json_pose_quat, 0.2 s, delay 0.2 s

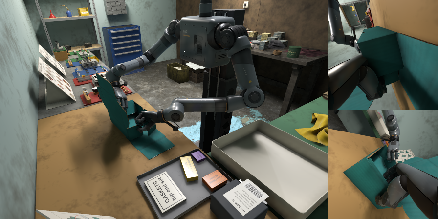R 566 -97 56, 33 20 -92, -17 97 15, 43, tips 16 18 123, 26 77 124, 6 77 124, -15 74 121. L 561 128 55, 90 -1 -43, -1 100 -5, 0, tips 15 -37 106, 24 -52 107, 6 -45 63, -14 -43 56. Base. Camera 797 857 597, -42 -76 -50, -86 50 -5
{"right": {"position": [0.566, -0.097, 0.056], "rotation": [0.175, -0.070, 0.978, 0.090], "gripper": 0.043, "thumb": [0.016, 0.018, 0.123], "index": [0.026, 0.077, 0.124], "middle": [0.006, 0.077, 0.124], "ring": [-0.015, 0.074, 0.121]}, "left": {"position": [0.561, 0.128, 0.055], "rotation": [0.532, -0.017, 0.846, -0.018], "gripper": 0.000, "thumb": [0.015, -0.037, 0.106], "index": [0.024, -0.052, 0.107], "middle": [0.006, -0.045, 0.063], "ring": [-0.014, -0.043, 0.056]}, "base": [0.000, 0.000, 0.000]}

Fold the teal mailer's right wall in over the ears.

{"right": {"position": [0.572, -0.104, 0.035], "rotation": [0.184, -0.066, 0.978, 0.075], "gripper": 0.033, "thumb": [0.017, 0.024, 0.122], "index": [0.026, 0.073, 0.124], "middle": [0.006, 0.072, 0.124], "ring": [-0.015, 0.070, 0.121]}, "left": {"position": [0.564, 0.129, 0.041], "rotation": [0.540, -0.013, 0.842, -0.011], "thumb": [0.020, -0.053, 0.097], "index": [0.023, -0.038, 0.098], "ring": [-0.013, -0.042, 0.057]}}
